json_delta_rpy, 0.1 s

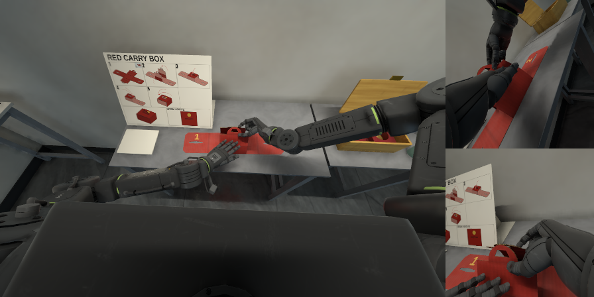R 465 -54 883, 4 81 -59, 100 -5 0, 17, tips 13 18 104, 13 60 106, 5 37 62, -8 34 55, -18 33 50. L 356 5 813, 23 -20 -95, -72 62 -31, 25, tips 47 -87 63, 23 -120 81, 4 -129 86, -14 -120 84, -34 -104 70. Base. Camera 117 3 1376, 47 2 -88, 4 -100 0

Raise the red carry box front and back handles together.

{"right": {"position": {"x": -0.2, "y": 0.5, "z": -1.0}, "rotation": {"roll": 0.0, "pitch": 0.0, "yaw": -0.5}, "grip": 0.17, "thumb": {"thumb_x": 0.1, "thumb_y": 2.3, "thumb_z": 0.0}, "index": {"index_x": 0.0, "index_y": 3.8, "index_z": -0.9}}, "left": {"ring": {"ring_x": 1.2, "ring_y": 1.3, "ring_z": 2.4}}}
